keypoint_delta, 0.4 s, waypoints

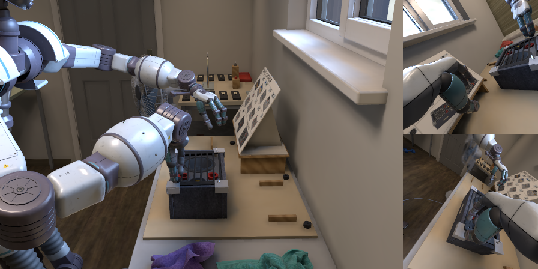R -99 565 1107, 1 100 3, 9 -3 100, 29, tips 21 33 153, 33 82 155, 9 83 154. L 42 555 1541, 31 88 -35, -57 47 67, 58, tips 22 -18 153, 34 -97 155, 9 -97 155. Base. Camera 1588, -1 37 93, 100 3 0

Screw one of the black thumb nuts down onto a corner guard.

R505502502524499511460499483t500500500m500500500 L500500500503499497498503503t500500500i500500500 B500500500
